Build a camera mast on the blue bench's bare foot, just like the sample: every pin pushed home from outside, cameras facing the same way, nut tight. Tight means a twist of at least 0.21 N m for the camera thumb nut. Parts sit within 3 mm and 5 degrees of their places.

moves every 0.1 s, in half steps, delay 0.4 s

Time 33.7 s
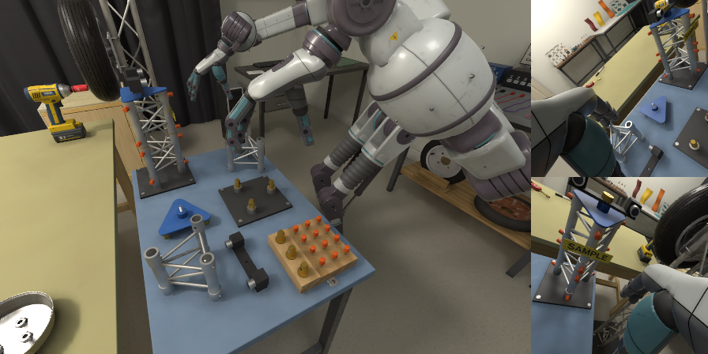C537 R448580492500600500400500498119t521486652i530630654m506630655e482541607 L502559361499600500600501503119t521513652i530370654m506370654e618572351

hold
R500492500e509520495 L500492500
R499474501e525542485 L500476500e499482499
R499456501500500503500e536544477 L500458500500500503500e500466500
R499444501e539534472 L500446500e499456496
R500444500e539524469 L500444500e495454494
R500450500501500501500e540512469 L500450500500500500500e496456496
R500460500e541500476 L500458500e503460500
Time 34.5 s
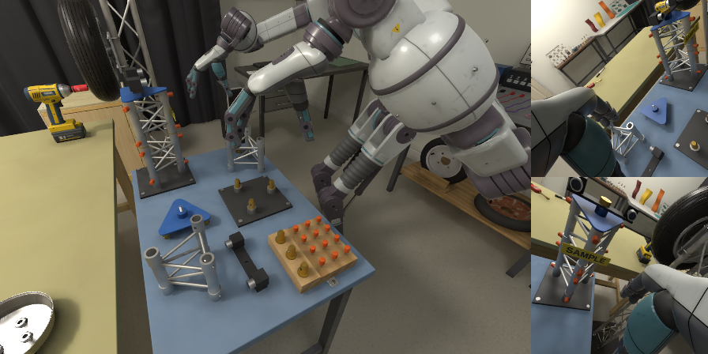C537 R448575492500600499400500497119t521486652i530630654m506630655e484546606 L501555361499600500600501503119t521513652i530370654m506370654e618570350

R503468500e545504475 L500464500e503462500
R501478501501502499500e552512471 L500474500e504464502
R504502502e556526470 L500492500500500497500e508474503
R503514500500500497500e539532478 L500506500
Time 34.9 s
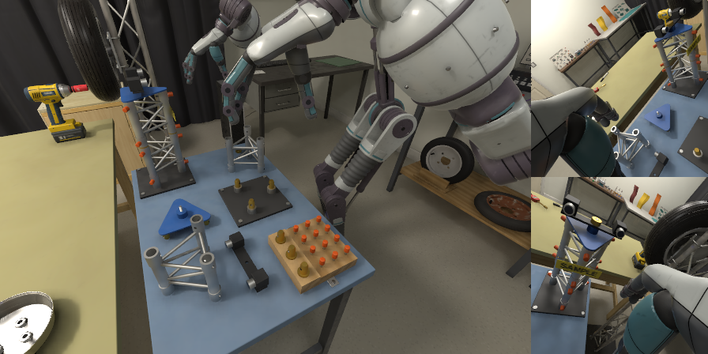C537 R448562492499600499400499497119t521486652i530630654m506630655e495550598 L501542361498600500600502503119t521513652i530370654m506370654e617558349

Re515524489
R500502500 L500500500500500500500
hold
hold
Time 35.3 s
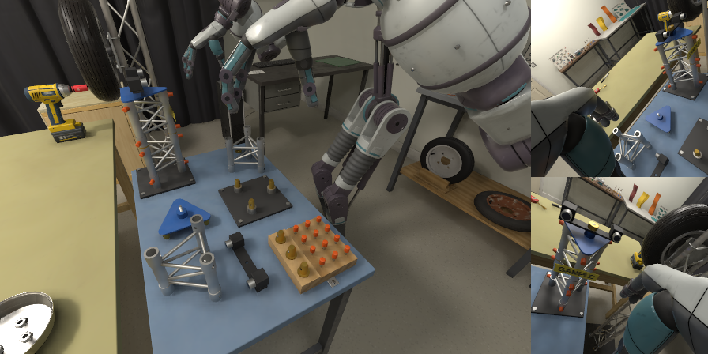C537 R448559492500600499400500498119t521486652i530630654m506630655e504552594 L501539361499600500600501503119t521513652i530370654m506370654e618553349

B499501501
B498504503
B496509507
B493514511
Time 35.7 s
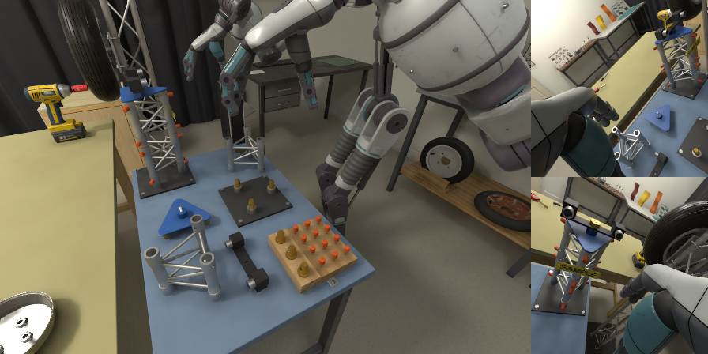C537 R448560492501600499400501497119t521486652i530630654m506630655e506556592 L501539361499600500600501503119t521513652i530370654m506370654e618553350

B490519514
B488523517
B486527520
B485530523
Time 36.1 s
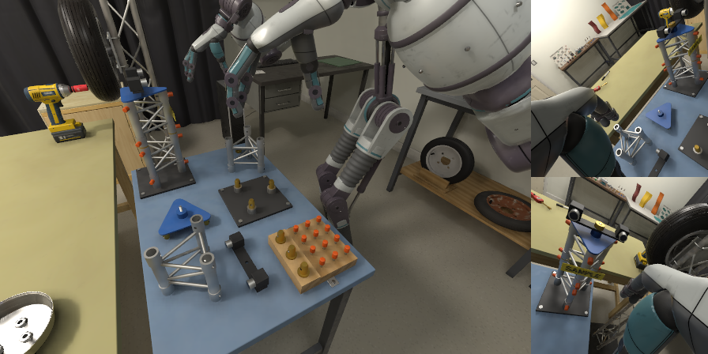C537 R449560488501600499400501496119t521486652i530630654m506630655e506556590 L505539357499600500600501504119t521513652i530370654m506370654e620553348

B484532524
B482534526
B481535527
B481536528
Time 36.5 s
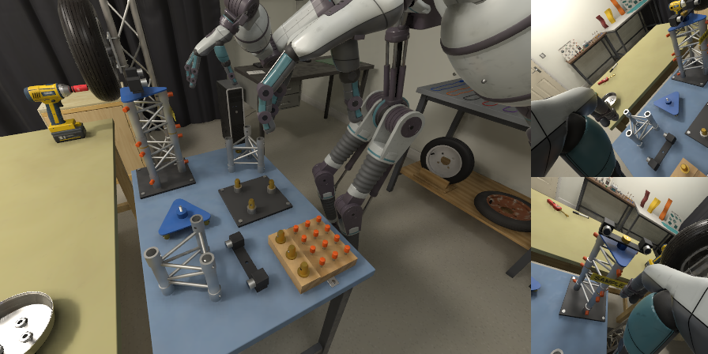C537 R456560469501600499400501490119t521486652i530630654m506630655e507556575 L519539342499600500600501510119t521513652i530370654m506370654e633553340

B481536528
B481536527
B482535526
B483533525
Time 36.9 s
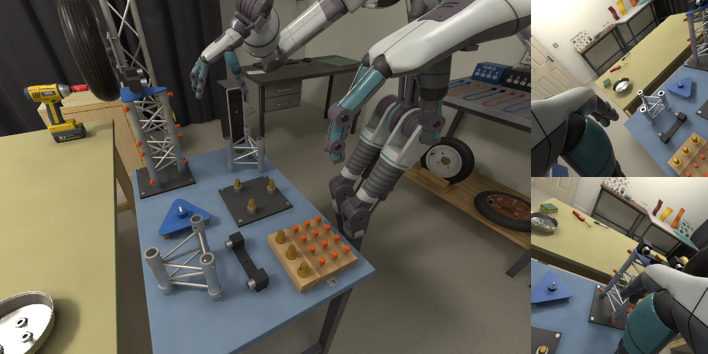C537 R468560442501600500402501482119t521486652i530630654m506630655e509556553 L540539321499600500598501518119t521513652i530370654m506370654e654553329

B484530524
B485528521
B487524518
B490520516
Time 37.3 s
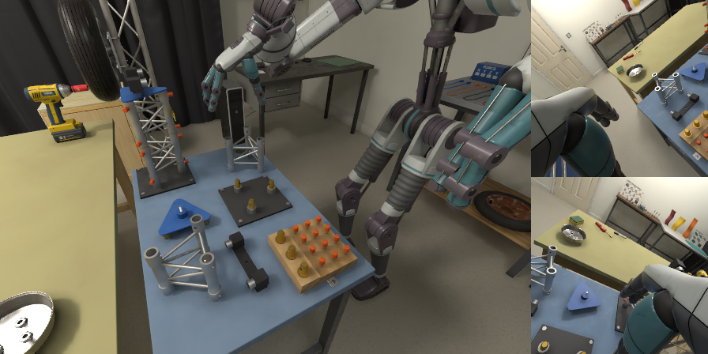C537 R482560416501600500403501474119t521486652i530630654m506630655e514555530 L564539301499600500597501526119t521513652i530370654m506370654e677553319

B492516513
B494512509
B497507505
hold
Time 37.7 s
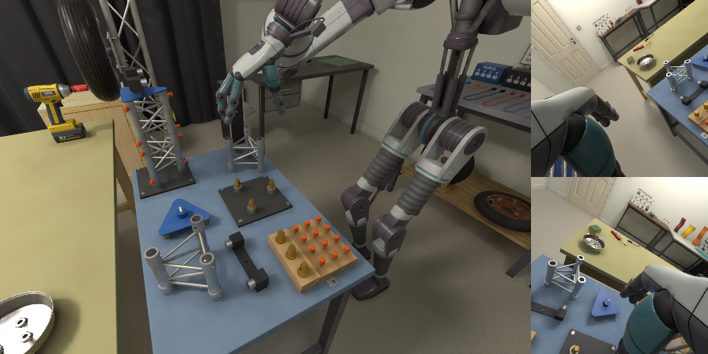C537 R494560398501600500405500468119t521486652i530630654m506630655e519555513 L583539288499600500595501532119t521513652i530370654m506370654e695553312

hold
hold
E489500
E465500
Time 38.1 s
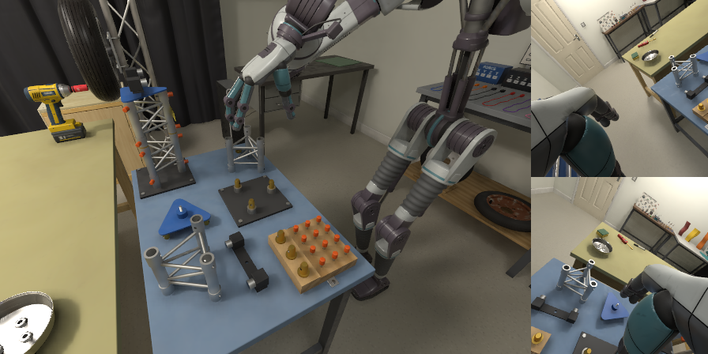C537 R498560391500600500406500466119t521486652i530630654m506630655e521555505 L590539283499600500594501534119t521513652i530370654m506370654e704553310

E432500
E400499
E376499
E364499
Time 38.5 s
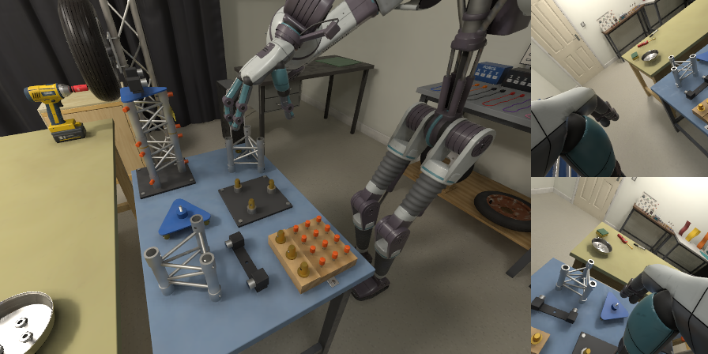C537 R498560392501600499406501466119t521486652i530630654m506630655e521555505 L589539284499600500594501534119t521513652i530370654m506370654e703553310

E367499
E384499
E413499
E449500
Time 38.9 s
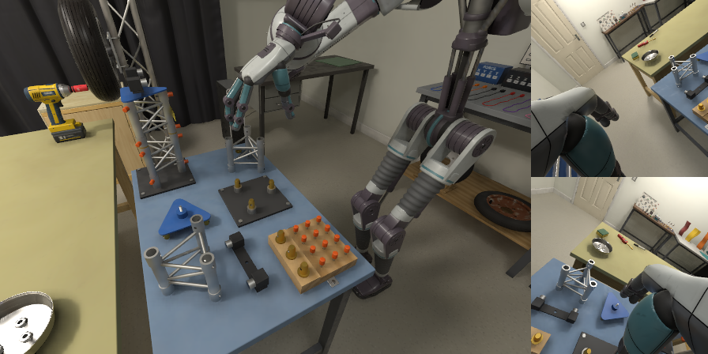C537 R498560391501600500406501466119t521486652i530630654m506630655e521555505 L589539284499600500594501534119t521513652i530370654m506370654e704553310

hold
hold
hold
hold
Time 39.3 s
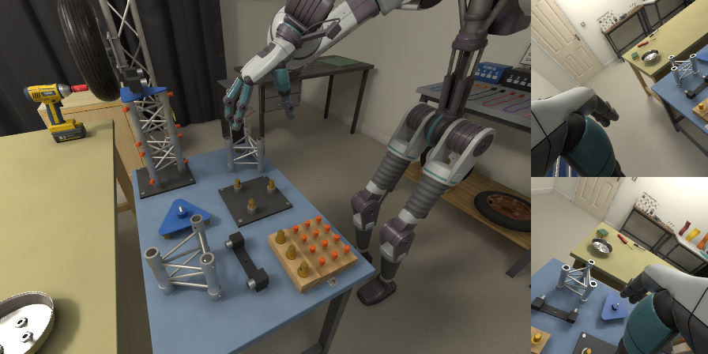C537 R498560391501600500406500466119t521486652i530630654m506630655e521555505 L590539284499600500594501534119t521513652i530370654m506370654e704553310

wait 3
Ri501500500
Ri502500500m501500500
Ri503500500m502500500
Rm503500500
hold
Ri501500500
hold
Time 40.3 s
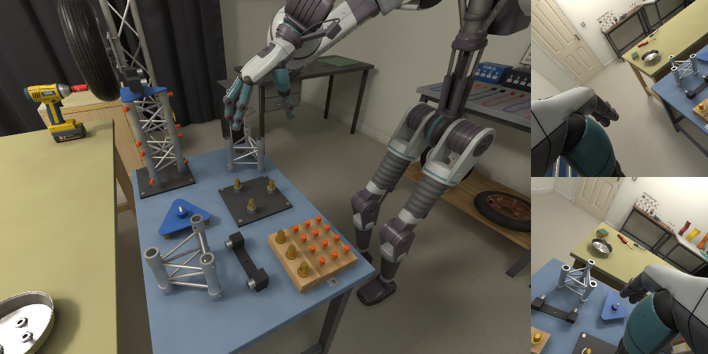C537 R498560391501600500406500466119t521486652i531629654m506630655e521555505 L590539284499600500594501534119t521513652i530370654m506370654e704553310

hold
R499504516500496500500t500502501i500495501m500498500
R499506532500492500500t500505501i500492501m500494500
R496508548498490500500t500508501i500489500m500491500
R495510558498486498500t500511501i500490500m500490500
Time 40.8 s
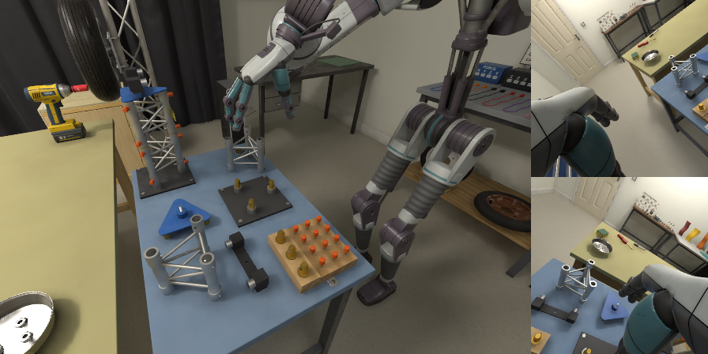C537 R498560391501600500406500466119t521486652i534629654m509630655e521555505 L590539284499600500594501534119t521513652i530370654m506370654e704553310

R495514568498482498500t500512501i500490500m500489500
R495516572496478497500i500490500m500489500
R494516574496476497500t500504499i500489500m500489500e529474612
R494514574498474498500t500501498i500489500m500489500
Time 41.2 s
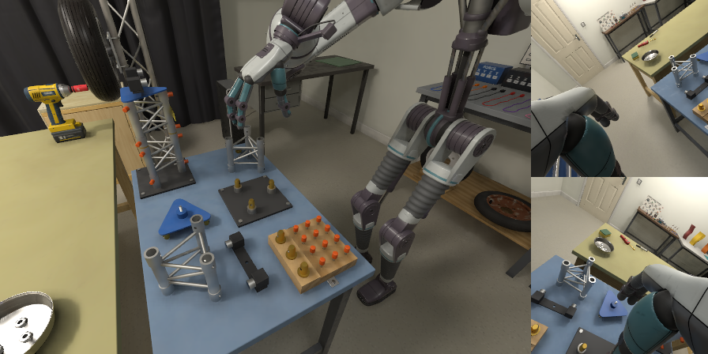C537 R497562401501600499409501459106t521493653i533617654m509622654e523555518 L590539284499600500594501534119t521513652i530370654m506370654e704553310

R492514574498474498500t500504499i500489500m500489500
R490518573498474498500t500508500i500489500m500489500
R490518573498474498500t500510500i500489500m500489500
R490518573498474498500t500511500i500495500m500489500
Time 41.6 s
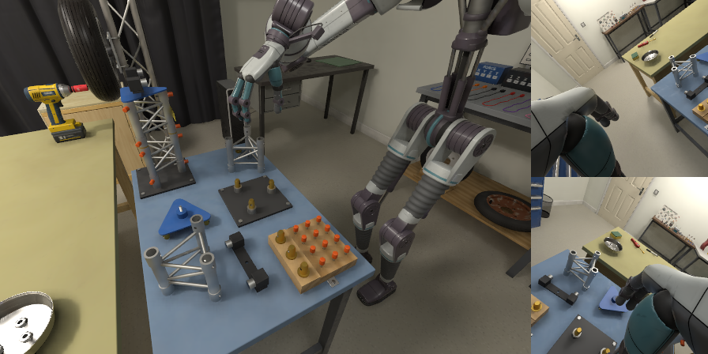C537 R496565415502600498416501445085t522502654i533606655m509610654e528552535 L590539284499600500594501534119t521513652i530370654m506370654e704553310

R488520573498474498500t500510500i500496500m500495500
R486522573498476498500t500510500m500496500
R486522573498476498500t500499500i500499500m500499500
R487522571500474500500t500505499i500496499m500495499
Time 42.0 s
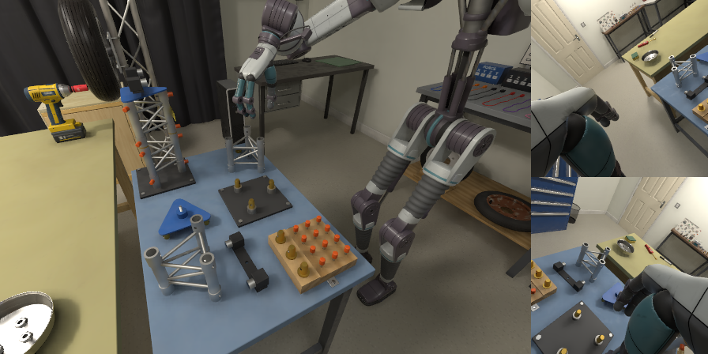C537 R495568430504600498429501429063t522511654i533592655m509596655e536544557 L590539284499600500594501534119t521513652i530370654m506370654e704553310

R483524570500474500500t500501500i501500500m500499500
R483526570500476500500t500506500
R483528568500476500500t500502500i500501500m500501500
R483530568500476500500t500510499i499496500m500496499
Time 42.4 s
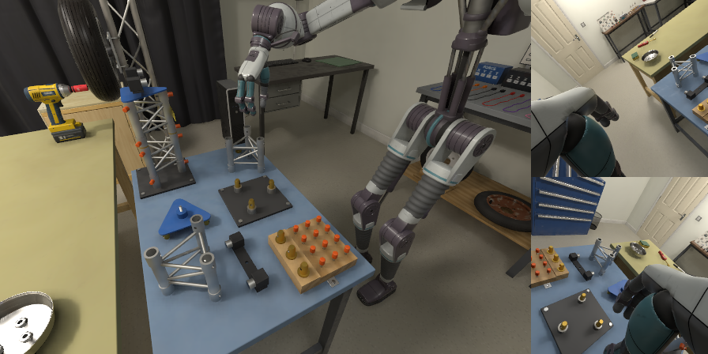C537 R492573446505600498444501417051t522519654i533590655m509591654e544532573 L590539284499600500594501534119t521513652i530370654m506370654e704553310

R481532566500476500500t500502500i499500500m500501500
R480534564500476502500t500501500i500501500
R480538562502476502500
R481542558502476502500
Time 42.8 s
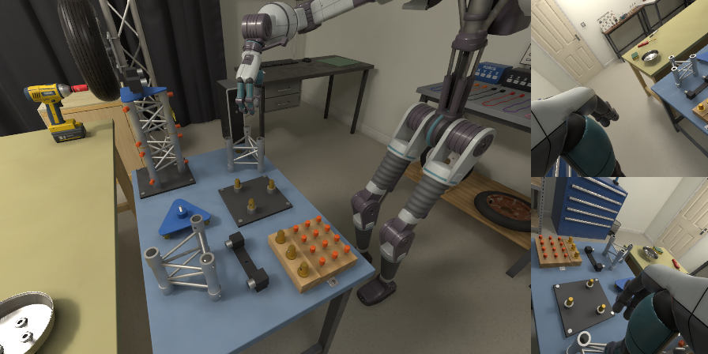C537 R489579461504600499461501408046t522523653i534590654m509590654e550522584 L590539284499600500594501534119t521513652i530370654m506370654e704553310

R482546550500478502500
R485548542500480502500
R490546527502484502500
R494542513502488502500
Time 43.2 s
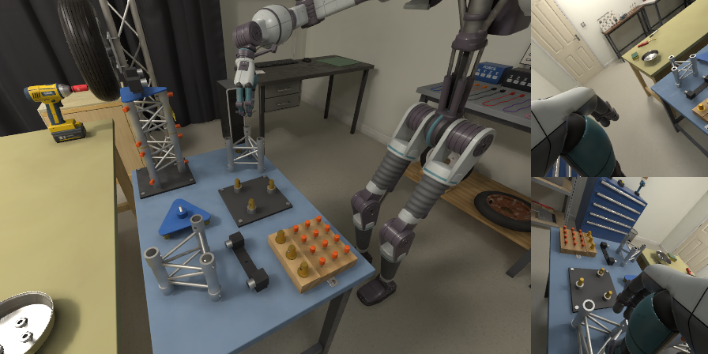C537 R484586475502600500479500402044t522526653i534590654m509590654e554517588 L590539284499600500594501534119t521513652i530370654m506370654e704553310

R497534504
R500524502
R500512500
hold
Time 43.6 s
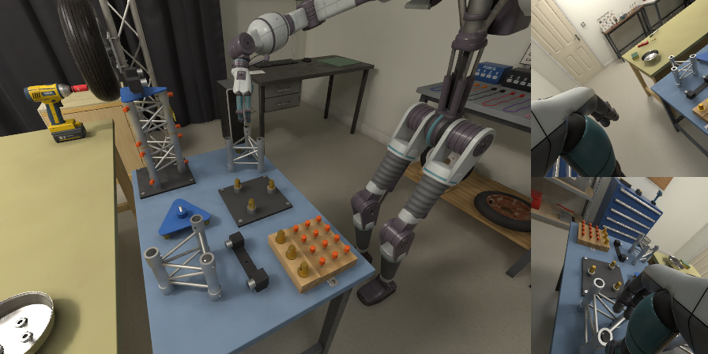C537 R481596483501600499492499400044t522525653i534590654m509590654e556519588 L590539284499600500594501534119t521513652i530370654m506370654e704553310

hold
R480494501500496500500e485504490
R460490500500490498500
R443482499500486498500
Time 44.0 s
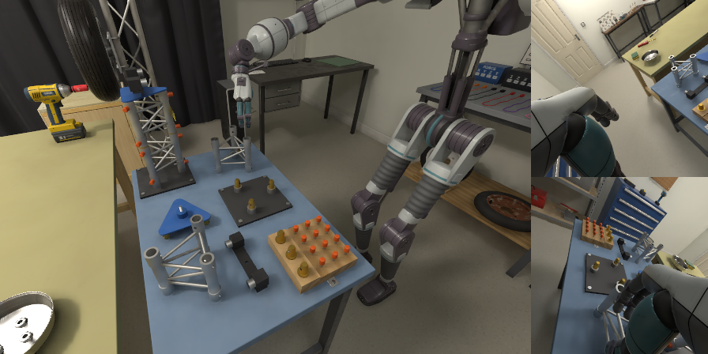C537 R481601483500600500494500400044t522525653i534590654m509590654e556522587 L590539284499600500594501534119t521513652i530370654m506370654e704553310

R437480500500484500500
R443488499500486500500
R460502500500488500500
R478514500
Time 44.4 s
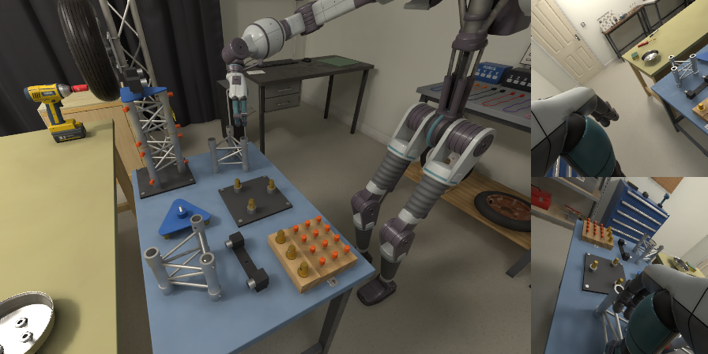C537 R475599483501600500499500400044t522525653i534590654m509590654e553523585 L590539284499600500594501534119t521513652i530370654m506370654e704553310

R494520501
R500514500502500500500
hold
hold
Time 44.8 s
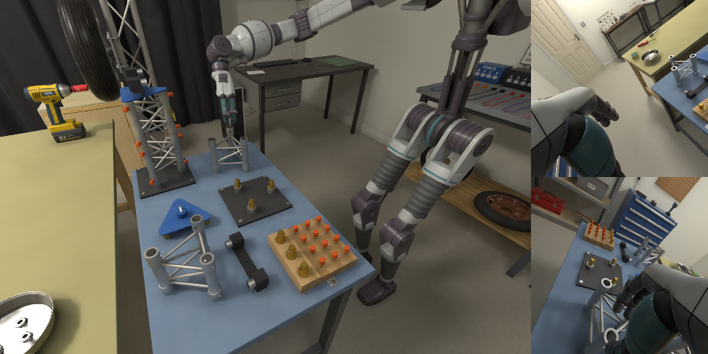C537 R464598483501600499509499400044t522525653i534590654m509590654e546529577 L589539284499600500594501534119t521513652i530370654m506370654e704553309

hold
hold
hold
R500512500500502500500
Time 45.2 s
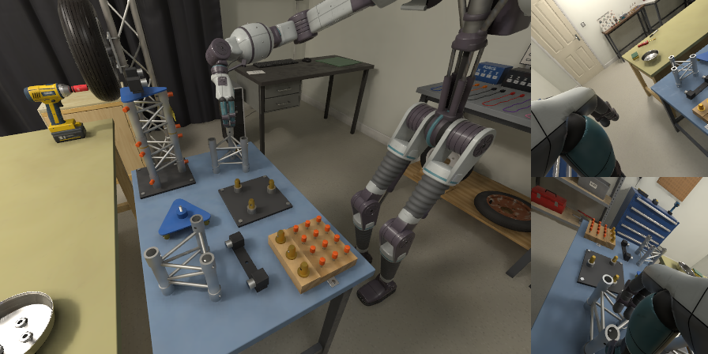C537 R464600483501600500509500400044t522525653i534590654m509590654e545531575 L590539284499600500594501534119t521513652i530370654m506370654e704553310

R500524500500504500500
R500534500500506500500
R500538502500506500500
R500538502500506500500
R498528502500504502500
R500514500
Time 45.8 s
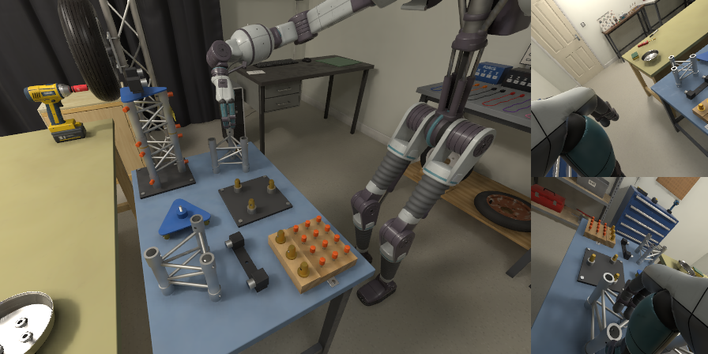C537 R464603483501600500508500400044t522525653i534590654m509590654e545532575 L590539284499600500594501534119t521513652i530370654m506370654e704553310

hold
hold
hold
hold
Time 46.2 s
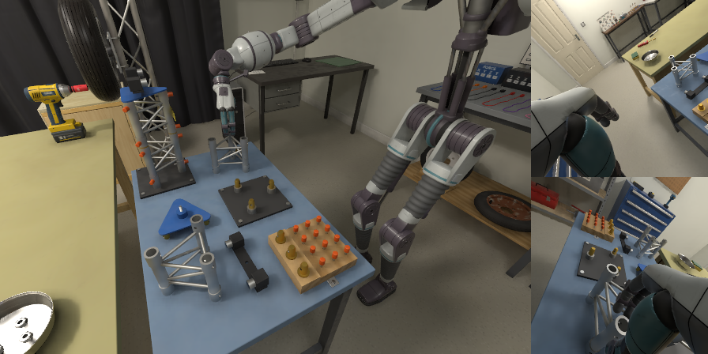C537 R464610484501600500503500400044t522525653i534590654m509590654e547535574 L590539284499600500594501534119t521513652i530370654m506370654e704553310

hold
hold
R500500498
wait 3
R498498502t500503500i500497500m500497500
R498498502500502500500t500505500i500496500m500495500
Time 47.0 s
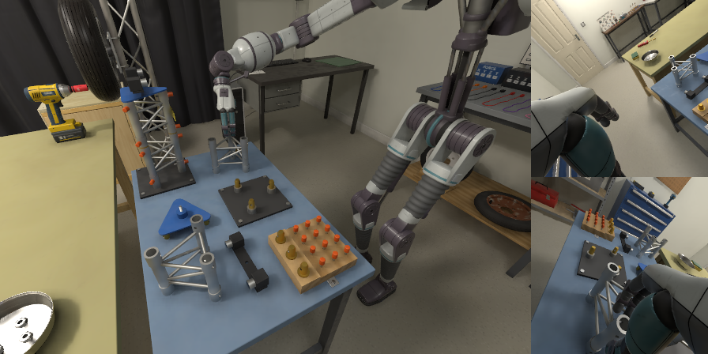C537 R464611483500600500503500400044t522525653i534590654m509590654e547535574 L590539284499600500594501534119t521513652i530370654m506370654e704553310

Ri500496500
Rt500504500i500496500m500495500
Rt500504500i500496500m500495500
Ri500496500
Rt499504500i500496500m500495500
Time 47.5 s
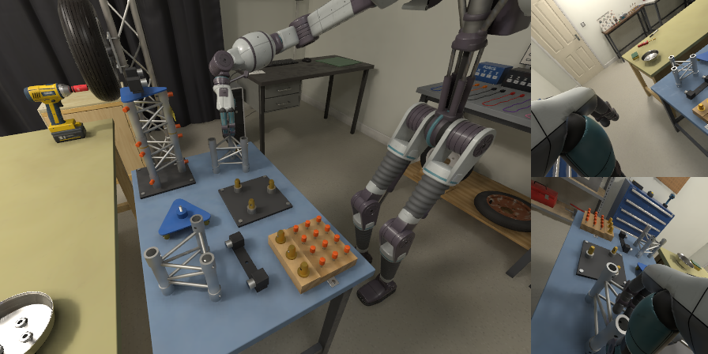C537 R464610483500600500503500400038t522529653i534587654m509587654e547535574 L590539284499600500594501534119t521513652i530370654m506370654e704553310

Rt499504500i500496500m500495500
Rt500504500i500496500
Rt500499500i500496500m500495500
Ri500496500m501500500
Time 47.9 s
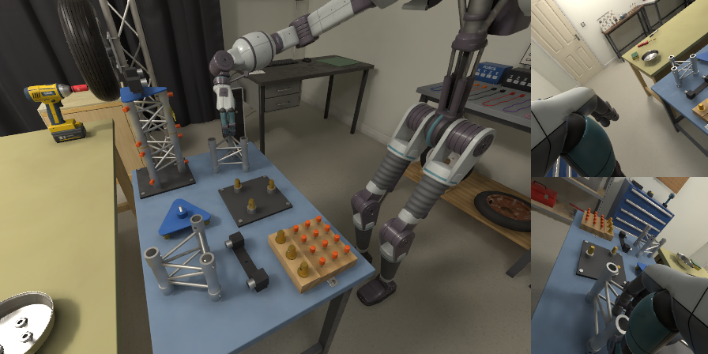C537 R464610483500600500503500400029t522533653i534582654m509582654e547535574 L590539284499600500594501534119t521513652i530370654m506370654e704553310

Ri500496500
Ri500498500m500501500
Rt501511498i499496499m499494498
Rt502520495i498493497m499490496
Rt501514497i499495498m500493498
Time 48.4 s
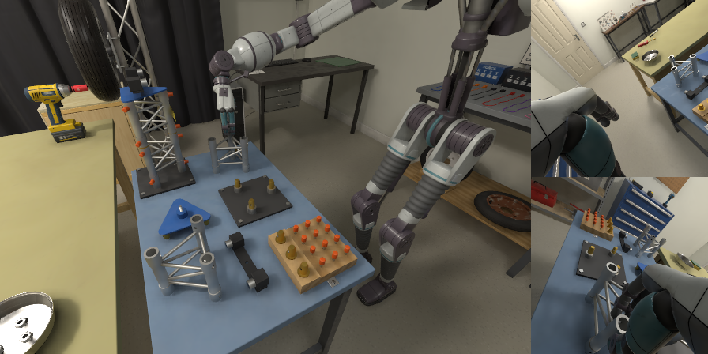C537 R464610483500600500503500400023t521533653i534577655m509577655e547535574 L590539284499600500594501534119t521513652i530370654m506370654e704553310

Rt501515496i499493497m500493497
R500496500t502517496i499492498m499491497
R500476500t502518495i499491497
R500454498e496474512
R502442490500508498500t502520494i498489496m500489495
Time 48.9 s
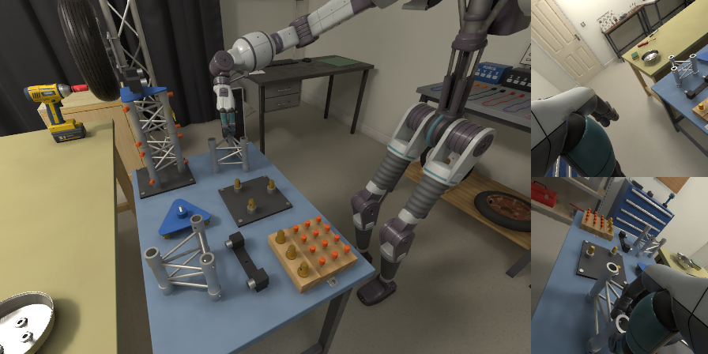C537 R464611483500600500503500400019t521536653i533576654m509576654e547535574 L590539284499600500594501534119t521513652i530370654m506370654e704553310

R507440479500518498500t502522493i497487496m500487494
R517448460498524498500t502524492i497486495m500485493
R525456445498528500500
R531464436498530500500
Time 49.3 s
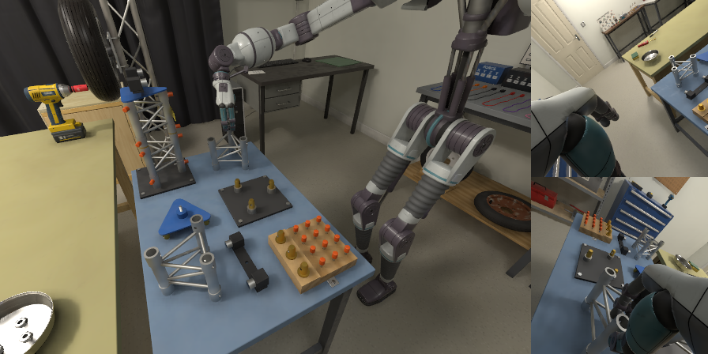C537 R464604483500600500502500400018t521538653i534577654m508577655e546532576 L589539284499600500594501534119t521513652i530370654m506370654e704553310

R537468433496530499500
R541472434496528499500
R543476434496528499500
R545478436496530501500
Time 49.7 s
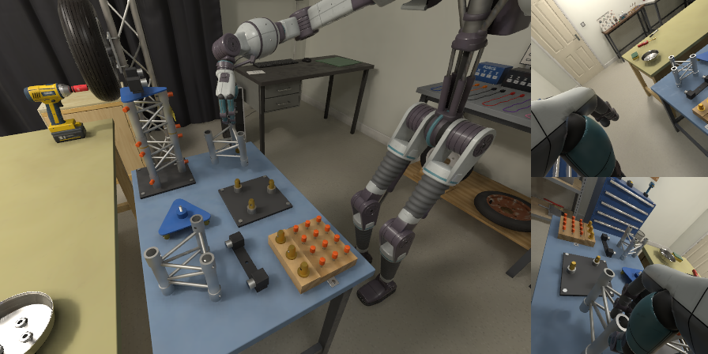C537 R469593472502600501480501402018t521538653i534576654m509577655e547528578 L590539284499600500594501534119t521513652i530370654m506370654e704553310

R547478437496530501500
R548478439495528503500
R548480441495528503500
R546482443495530503500
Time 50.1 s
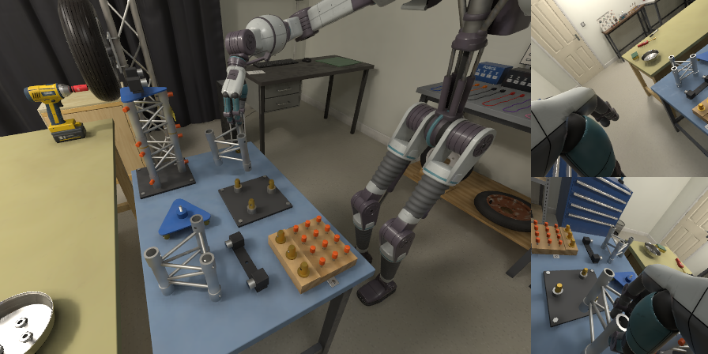C537 R478588457502600499459500409018t521538653i534576654m509577655e547529578 L589539284499600500594501534119t521513652i530370654m506370654e704553310

R546484443495530503500e497544469
R545486444495528503500e496548459
R543488444497528506500e500558451
R541490446497530506500e501564443
